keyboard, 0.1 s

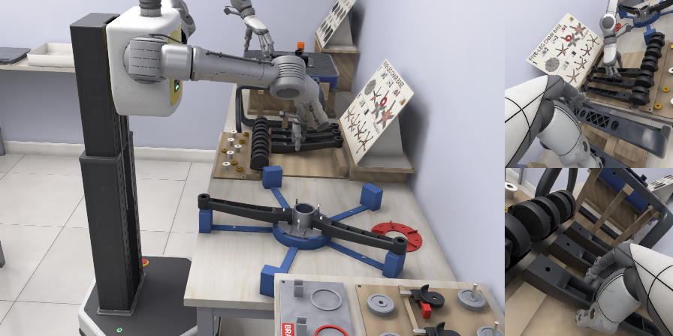R 200 794 1747, 0 100 0, 3 0 100, 40, tips 14 23 134, 25 79 136, 7 79 135, -11 79 131. L 32 527 2092, 0 100 0, -75 0 66, 104, tips 9 10 133, 25 -112 135, 6 -113 135, -11 -113 131. Base. Camera 1620, 2 46 89, 100 -4 0

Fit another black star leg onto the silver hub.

R> x2 thumb 0 1 0 index 0 -2 0 middle -1 -2 0 ring 0 -2 0
